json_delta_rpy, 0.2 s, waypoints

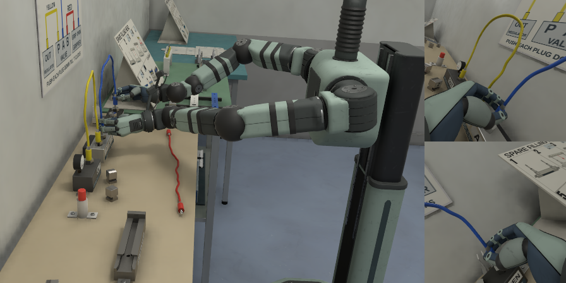R 728 -253 96, 78 61 -16, 62 -79 -1, 8, tips 12 28 104, 20 47 105, 6 50 106, -8 36 47. L 727 -7 95, 92 -36 -18, -36 -93 0, 8, tips 12 -27 104, 21 -46 106, 5 -50 105, -8 -36 47. Base. Camera 452 1344 621, -3 -92 -39, -100 1 7

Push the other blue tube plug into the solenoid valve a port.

{"right": {"position": {"x": 0.0, "y": 0.0, "z": -6.0}, "rotation": {"roll": 0.6, "pitch": -0.1, "yaw": 0.1}, "grip": 0.00, "thumb": {"thumb_x": 2.0, "thumb_y": 20.2, "thumb_z": -7.8}, "index": {"index_x": -2.1, "index_y": -9.3, "index_z": -3.9}, "middle": {"middle_x": -1.7, "middle_y": -10.3, "middle_z": -5.4}, "ring": {"ring_x": 0.0, "ring_y": 1.0, "ring_z": 0.0}}, "left": {"position": {"x": 0.0, "y": 0.0, "z": -6.0}, "grip": 0.00, "thumb": {"thumb_x": 3.0, "thumb_y": -21.0, "thumb_z": -8.0}, "index": {"index_x": -3.0, "index_y": 12.0, "index_z": -5.0}, "middle": {"middle_x": -0.1, "middle_y": 7.5, "middle_z": -3.6}, "ring": {"ring_x": 0.0, "ring_y": 0.4, "ring_z": 0.3}}, "base": {"forward": 0.4, "left": -0.3, "turn_left": 0.0}}
